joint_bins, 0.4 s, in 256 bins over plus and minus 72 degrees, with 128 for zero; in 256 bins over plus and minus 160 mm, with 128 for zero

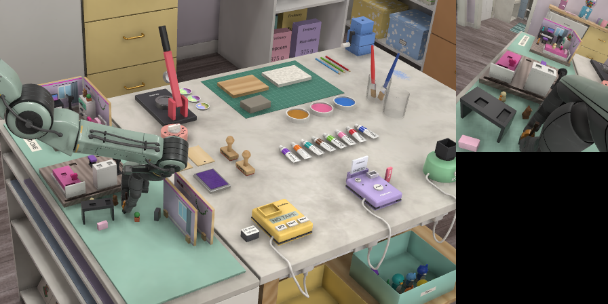R joints 9 35 40 34 -97 -101, 566 33 803, -26 1 -97, -8 100 3, 0, tips 20 43 149, 22 64 151, 8 53 80, -13 50 72. Torso joints 741. Camera 251 -1519 1951, 30 79 -53, 95 -32 5

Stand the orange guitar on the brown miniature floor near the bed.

129 116 162 136 119 153 0 128 128 128 128 128 128 128 128 128 128 128 128 128
